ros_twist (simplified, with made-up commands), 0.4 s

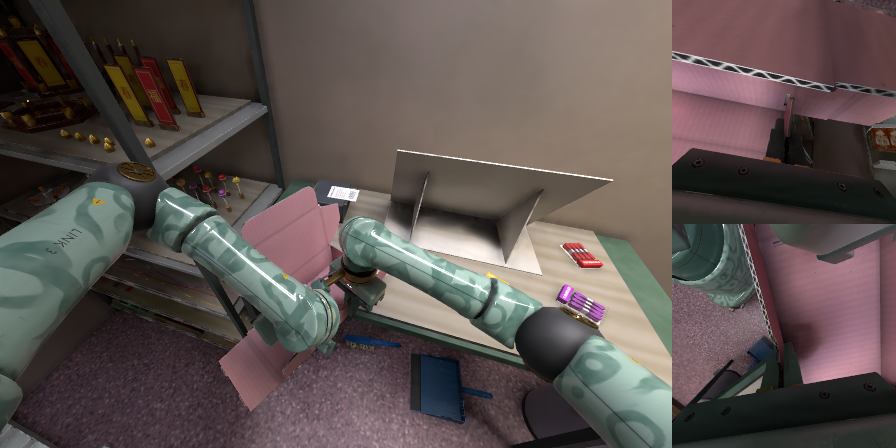R 434 33 31, -8 5 -100, 55 83 0, 3. L 389 195 49, 37 52 -77, -82 57 -1, 2. Base. Head 11 43. Camera 160 15 546, 71 14 -69, 19 -98 0

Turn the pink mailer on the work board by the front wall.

right_twist: {linear: {x: 0.000, y: 0.000, z: 0.000}, angular: {x: 0.00, y: 0.00, z: 0.00}}
right_gripper: {position: 0.000}
left_twist: {linear: {x: 0.025, y: 0.038, z: 0.010}, angular: {x: -0.89, y: 0.60, z: 0.01}}
left_gripper: {position: 0.000}
cmd_vel: {linear: {x: 0.000, y: 0.000}, angular: {z: 0.000}}
head: {pan: 0.00, tilt: 0.00}
